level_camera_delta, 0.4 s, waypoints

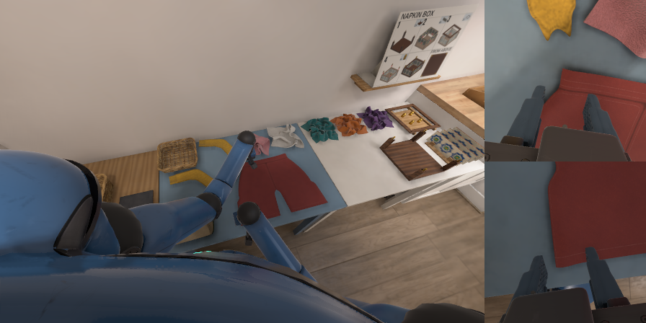R 9 780 222, -6 98 21, 96 0 26, 48. L 9 779 514, -4 99 13, 96 1 26, 48. Base. Camera 1617, 0 83 56, 100 0 0

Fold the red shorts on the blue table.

R499500499500500500497 L502502498500500500497 B500500500
